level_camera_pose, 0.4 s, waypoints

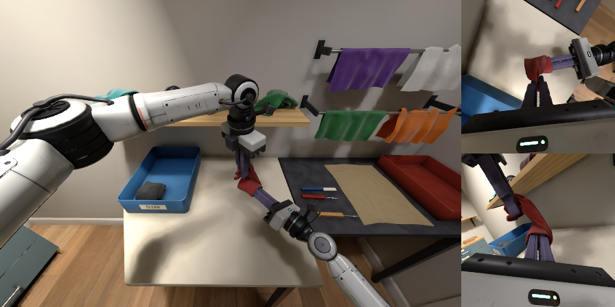R 70 432 368, -63 0 78, 68 49 55, 4. L 40 355 358, 7 100 6, 60 0 -80, 6. Base. Head 0 38. Camera 576, 0 61 79, 100 0 0
R518608342437500578568549555004 L510589340507600506560500420006 B500500500 E500500

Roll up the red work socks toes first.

L507596335507600505560500420004
